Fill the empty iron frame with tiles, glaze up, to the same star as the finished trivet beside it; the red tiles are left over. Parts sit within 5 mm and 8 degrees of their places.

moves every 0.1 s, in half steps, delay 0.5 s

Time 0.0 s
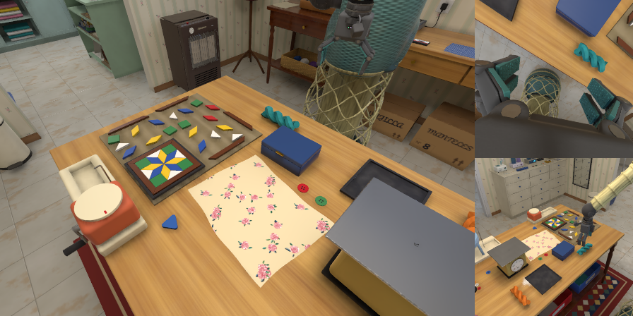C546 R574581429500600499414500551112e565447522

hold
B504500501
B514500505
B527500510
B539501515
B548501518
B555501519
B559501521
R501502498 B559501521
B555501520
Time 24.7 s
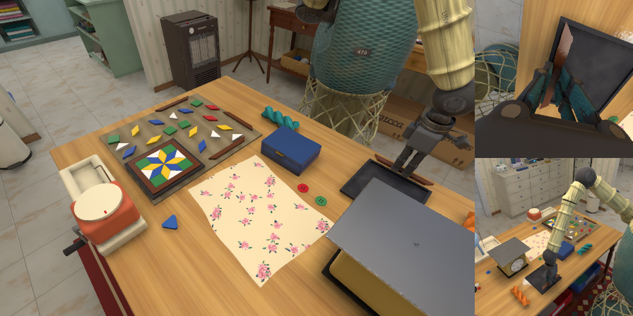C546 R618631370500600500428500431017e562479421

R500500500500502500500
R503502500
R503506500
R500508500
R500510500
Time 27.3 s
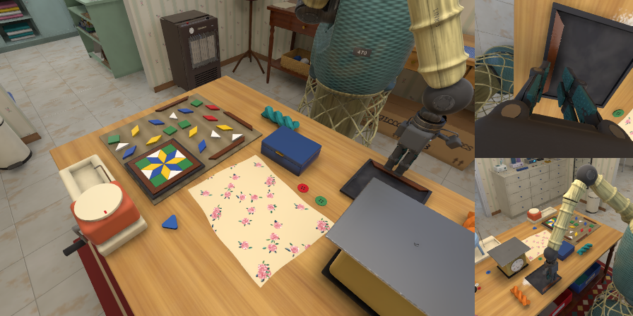C546 R612628371500600499422500438026e561477423

R399492513500532500500e455482534
R399496516502532501500e456486530
R399498513500534503500e457488528
R400498512500532503500
R399500513502532501500
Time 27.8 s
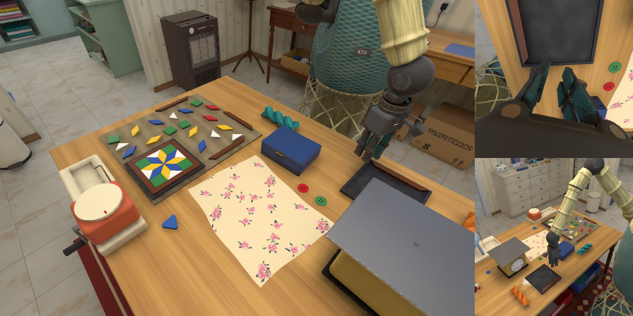C546 R587619375500600500407500463026e546467434

R399500513500532500500
R399500513499532502500
R400500512500532503500
R400500512502532501500e457502526
R401500515502532501500e456502527
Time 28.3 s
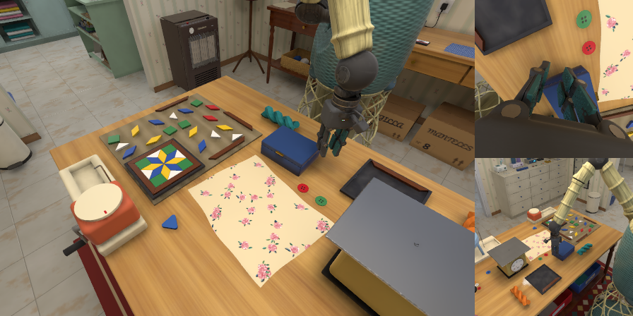C546 R558618379500600500400500494026e532463443

R400500519499532502500e461502526
R402502520499532502500e464500526
R407506526500532503500e466504523
R408514535502532501500e468506521
R412524543500532500500e470508518
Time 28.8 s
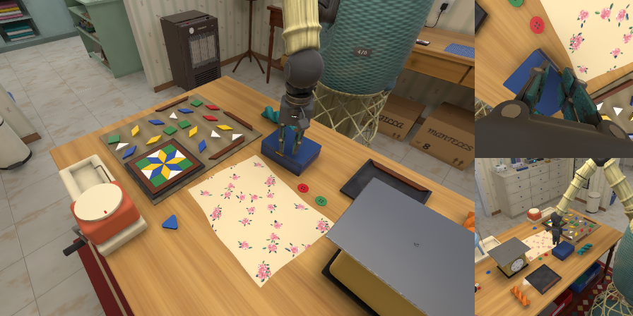C546 R530619383500600500403500525026e520463451

R422530547499532502500e472510512
R433534545500528503500
R447536539502524501500
R461536531502518501500
R475528521499510502500
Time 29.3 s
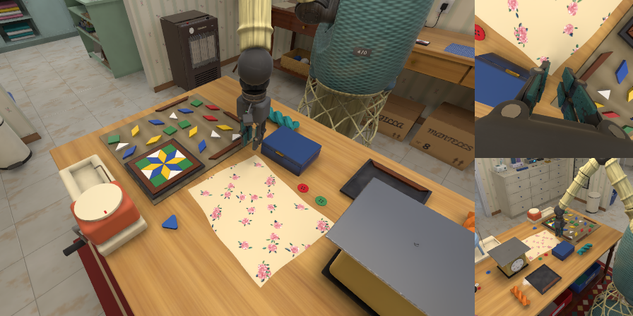C546 R503621391500600500415500553026e508464459

R488520513499506502500
R496510505
R499504502502502501500
R500500500
hold
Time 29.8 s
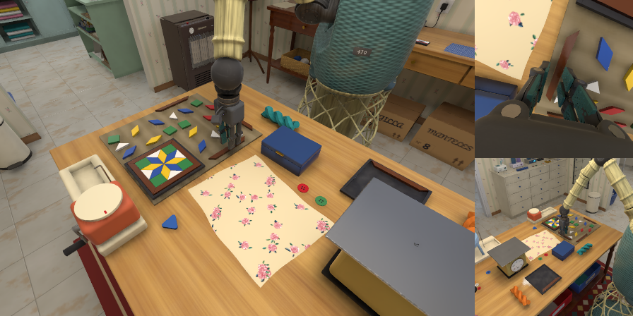C546 R487631402500600500430500571026e501468460

hold
hold
R501510498
R500518497
R500520497
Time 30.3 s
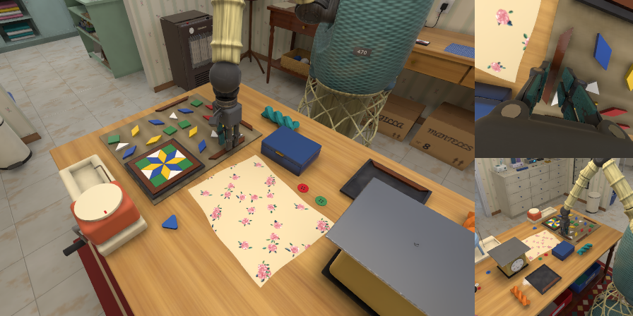C546 R486633403499600500431500573026e500470459

R500516500
R502510501
hold
hold
R500500500498500499487
hold
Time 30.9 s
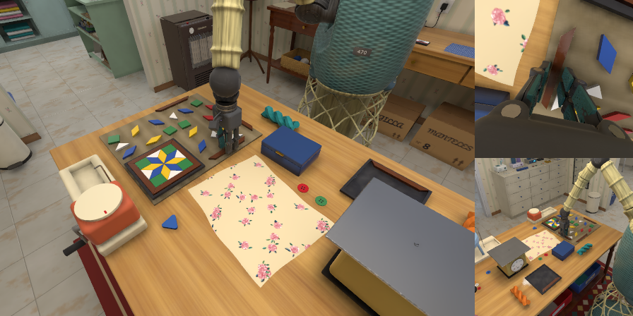C546 R486637402500600500431499573026e500472456

R502500501500500500500
hold
R502498501
R500488500500500500494
R501474498
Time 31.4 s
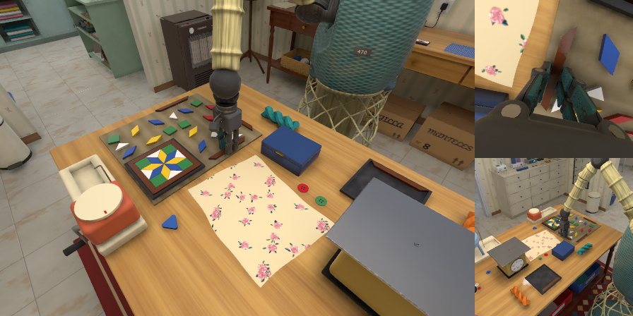C546 R486637402500600499431500573017e499473456

R511458495
R526448492
R542444486e532464521
R557442479e540464516
R572448476e551464505
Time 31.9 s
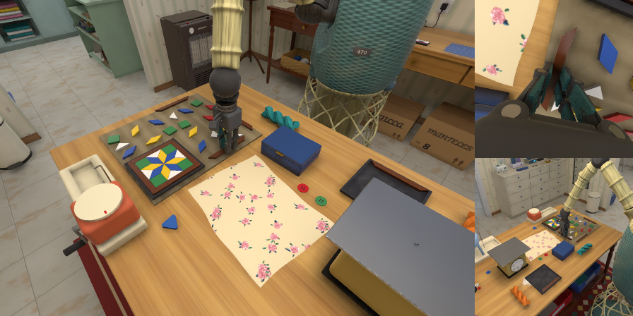C546 R486636403500600500431500573017e500472456

R584456472e555470495
R590466471
R592474472
R593480471
R594486472
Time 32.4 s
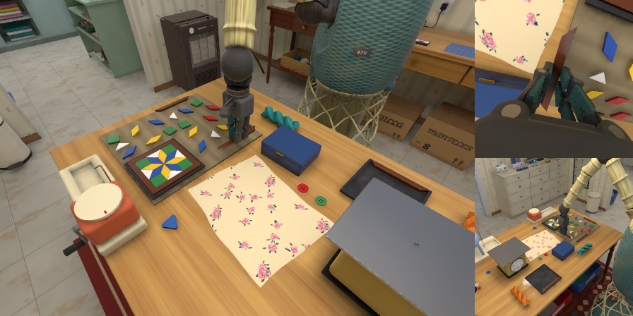C546 R497622399499600499431500573017e507463462

R594494472
R595500470e554500470
R594506472e552504469
R594510472e557508465
R594514472e559512463
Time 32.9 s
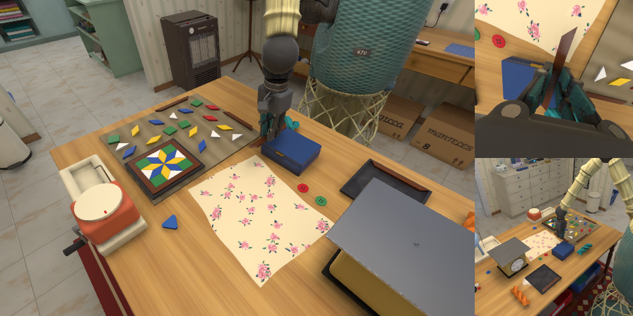C546 R522614391499600500431500573017e525456458

R594518472e560514462
R592522475e559518463
R590526474e561522463
R590530474e563526461
R589532476500500500500e561528463
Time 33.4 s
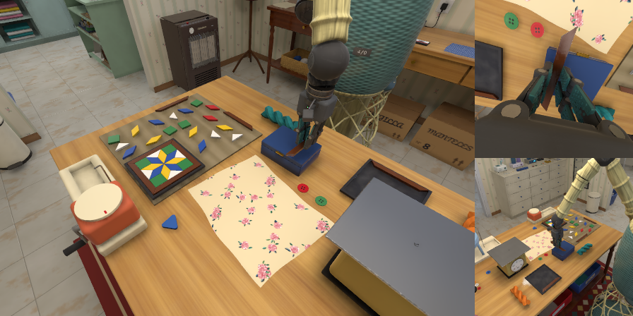C546 R548615383499600500431500573017e543456449

R581536477
R571540480e540536462
R556538484e517534466
R537534490e510528473
R522524494e503520482
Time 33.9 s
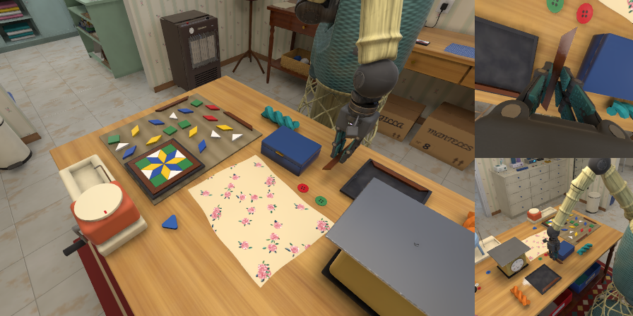C546 R574622375499600500431500573017e561461438

R512514497e495514489
R506506499e489506495
R500502500e488502496
hold
hold
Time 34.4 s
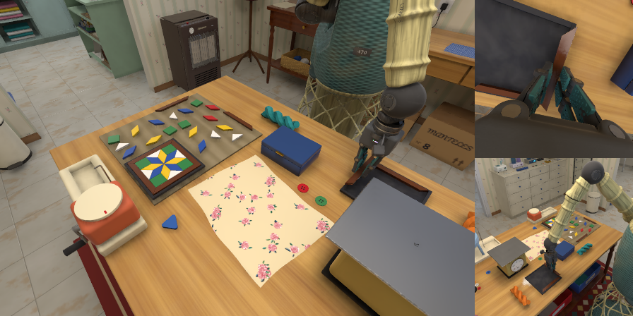C546 R590632371499600500431500573017e571470428

hold
R497500500
R496500499
R496502499
R498504499
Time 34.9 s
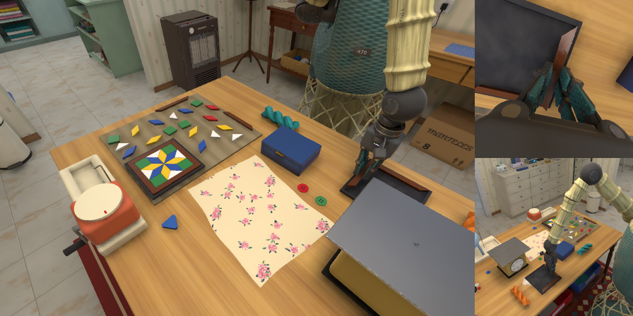C546 R591634370500600500431500573017e569472426

R500506500
R502506501
R502504501
R503504500
R503504500
R502506501
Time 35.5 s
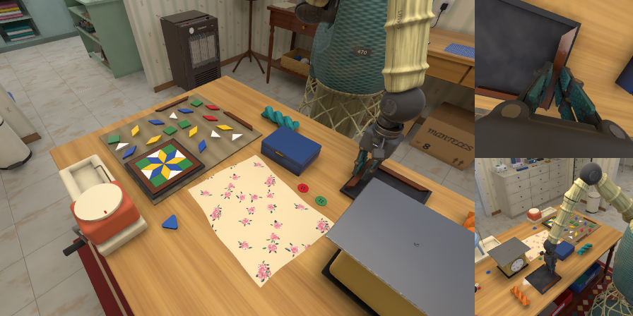C546 R590634370500600500431500573017e569472426

R499506502
R498506503
hold
R499500502
R499500502500500500500
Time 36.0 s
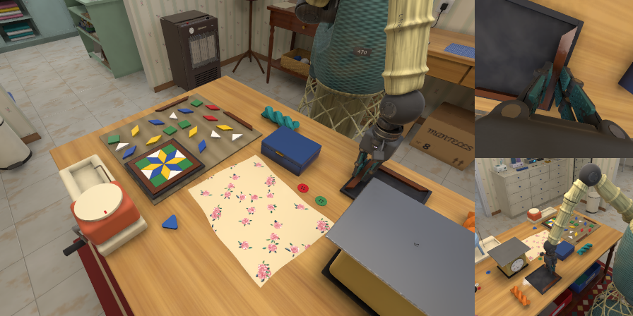C546 R590636370500600500431500573017e570473425

hold
R499500502500500500510
R499500502500500500506
hold
hold
R500498500
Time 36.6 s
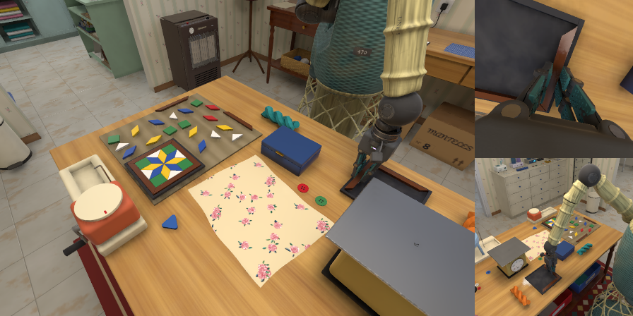C546 R590637371500600499431500573017e570474425

R500488500
R499476502500498500513
R488464506500494500500
R475456511500490500500
R454450519500482500500
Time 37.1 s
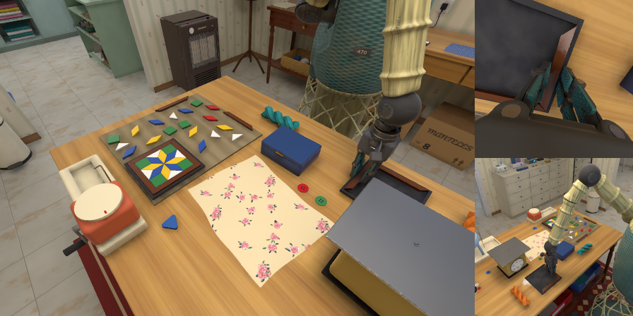C546 R590637371500600499431501573023e569474425

R437450526500476500500
R425458532500472500500e412470547
R415466535502468501500e403476546
R409476538502466501500e407484544
R407486539502466501500e411490542
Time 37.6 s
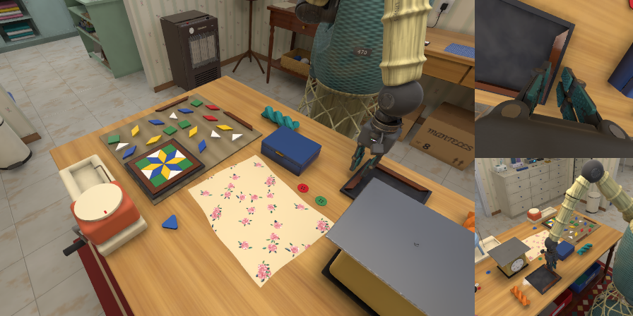C546 R587630372500600499428501570023e566468430

R409496540500466500500e414498541
R407498536500466500500e414500541
R406498538502466501500e413504546
R407498536502468501500e413508548
R407500536502468501500e414510554
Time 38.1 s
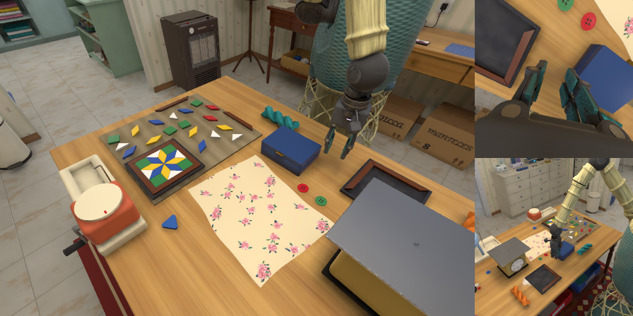C546 R566619381500600499412500547036e542460443

R407500536499466502500e416512558
R407500536499466502500
R407500536502468501500
R407502536502468501500
R407504536500468503500e422526570
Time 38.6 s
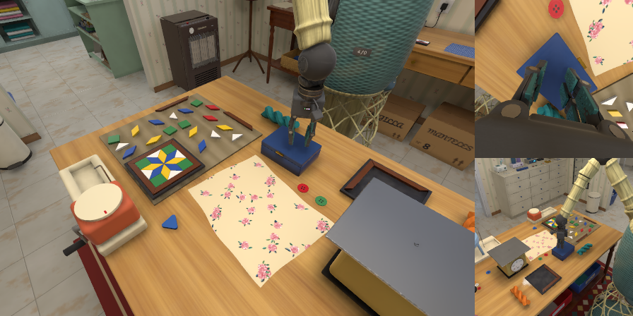C546 R540618392500600499401500516036e517461456

R405506535499466502500e423532573
R405510535500466500500e430536570
R408520535502468501500e437540560
R414528534500468503500e443542552
R422534530500470503500e450542543
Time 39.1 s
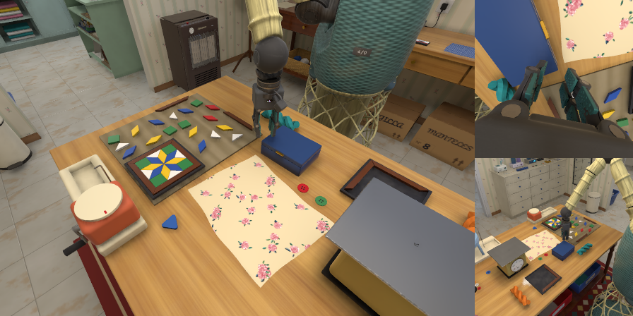C546 R513619402500600499401500484036e493466474

R432538525499474502500
R449536520500478500500
R462530515502484501500
R477520508500492503500
R488510503499496502500
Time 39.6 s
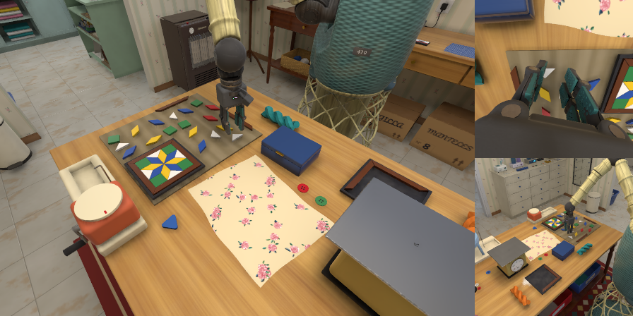C546 R487623412500600499412500453036e473477493

R496502502
hold
R501500498
hold
hold
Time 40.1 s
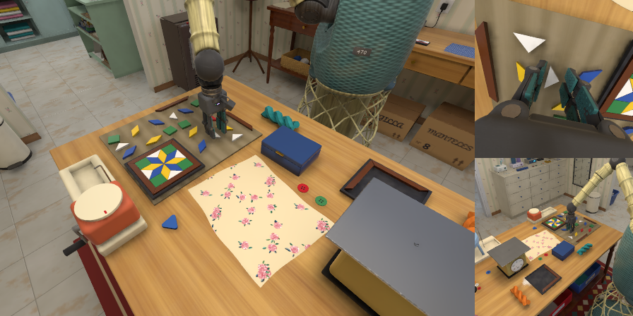C546 R474632418500600499422500438036e464486499

hold
R503510500
R503518500502500501500
R501520498
R501516498e496512492
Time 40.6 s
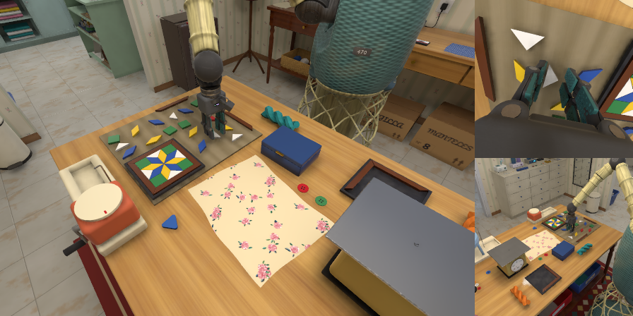C546 R473633418500600499422499437036e464486499

R500508500
hold
R500500500
R503500500500500500486
hold
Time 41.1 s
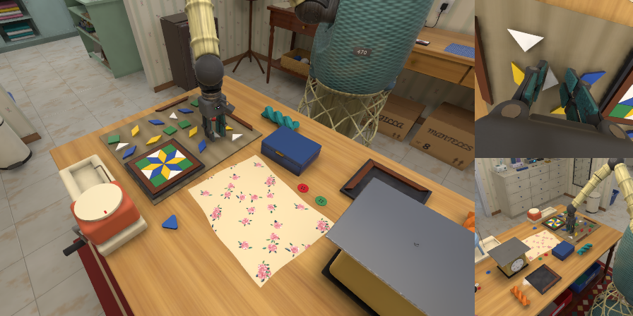C546 R473636418499600500422499437036e464487496

hold
hold
R500494500
R500482500500500500494
R510472497
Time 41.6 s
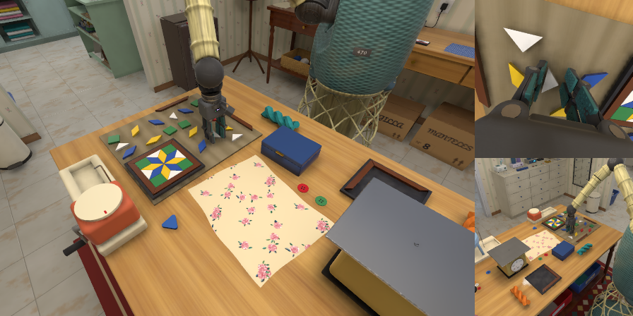C546 R473637418499600500422499437035e464489496

R523464492
R543458484
R564448477e527466490
R578448470500498500500e532466479
R588458467e539466464
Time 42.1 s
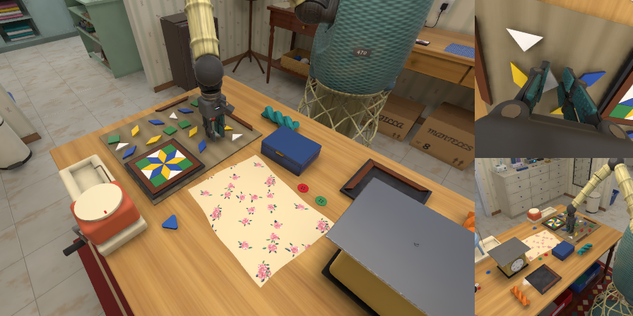C546 R473635418499600500422499438026e464488497

R595470465e540470452
R596480463501498498500e541476446
R596488466e543480440
R596494466498498499500e546484437
R596496463498498499500e548486436
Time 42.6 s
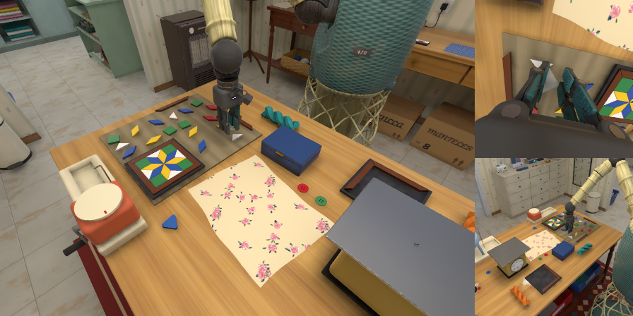C546 R489623412499600499422499437026e471479494

R596498463e551490436
R595500465e553492437
R595500465500498497500e554494438
R595500465e556496439
R595500465500498500500e558498441
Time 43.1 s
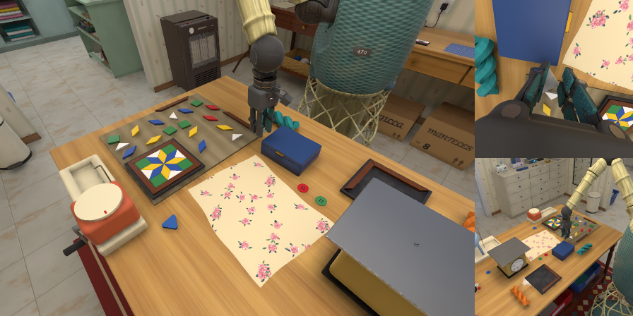C546 R515618402499600499423499436026e484472478

R596498463e558500443
R596500463498498499500
R595500465
R595500465498498499500
R595500465e557510452
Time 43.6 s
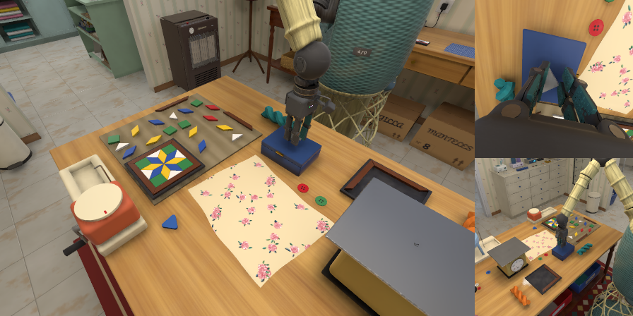C546 R542618392499600500424499435026e500469460

R593502464
R593504464500498497500
R595506465
R596514466500498500500
R595524465e568528450
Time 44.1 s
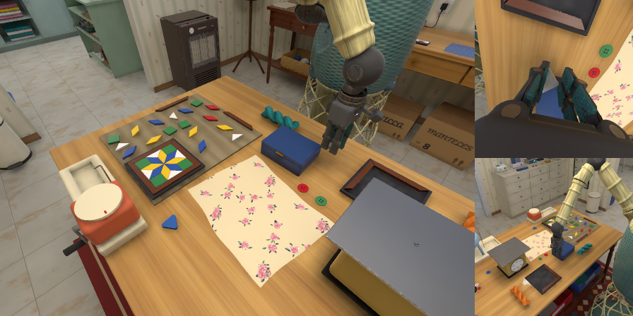C546 R569618382499600499426499433026e519469444

R589534466498498499500e562538448
R579544469
R568544475
R551538480
R534528487
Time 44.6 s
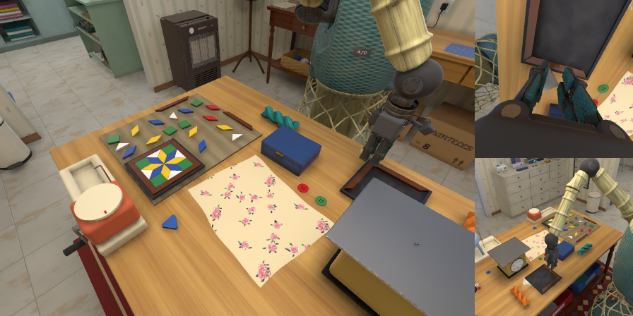C546 R595621372499600500427499432026e537473431

R516516495
R507508497
R503502500500498500500
R500500500
hold
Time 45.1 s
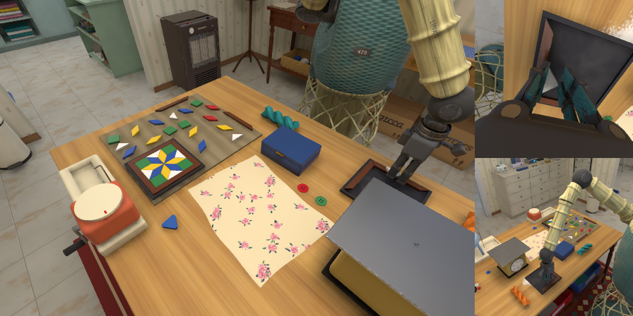C546 R614632364500600500427499432026e554484419

hold
R500502500
R501506498
R501508498
R502508501
R503506502
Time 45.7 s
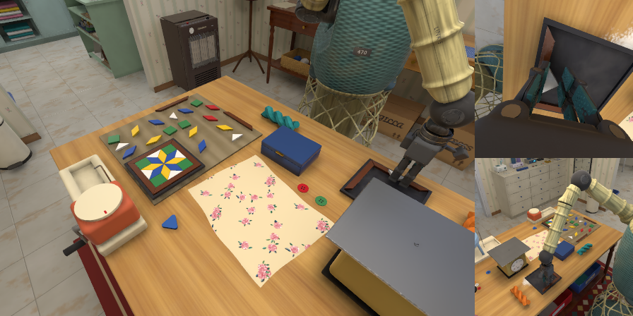C546 R616634364500600499428499431026e556486417

R503506502
R502504504
hold
hold
hold
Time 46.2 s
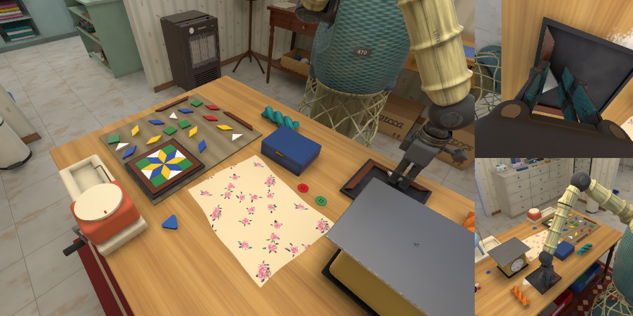C546 R616635364500600499428499431026e557487416

hold
R500500500500500500510
R500500500500500500507
hold
hold
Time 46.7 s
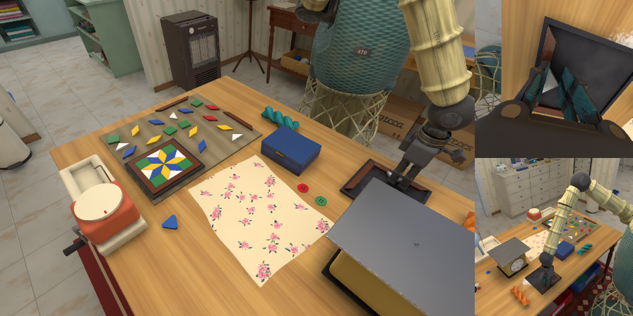C546 R616636364500600499427499431026e558487416

R500492500
R502482501
R494470505500500500493e478486514
R481464513e468478521
R461460524
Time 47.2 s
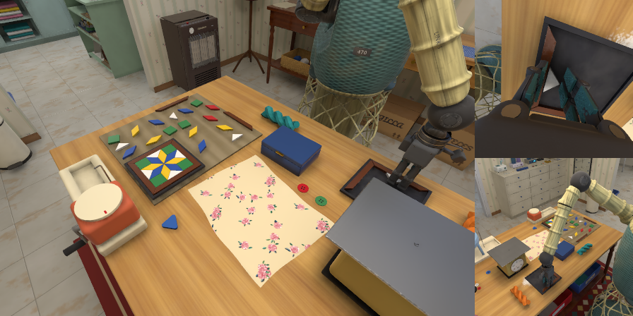C546 R616636364500600499428499431033e558487416

R444456536
R429458547
R419462555
R415472557e429462554
R412480557
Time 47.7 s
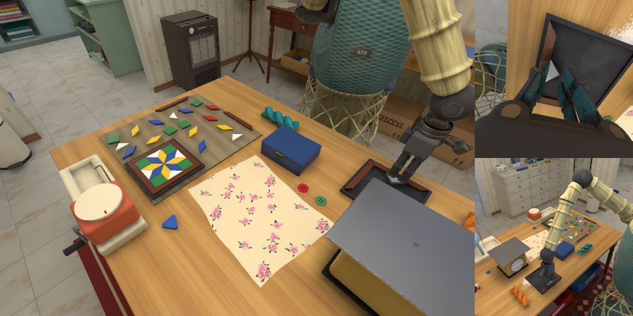C546 R613629366500600499428499431026e554483419

R412490557
R415494557
R412498557e436482550
R412498557e434486554
R412500557
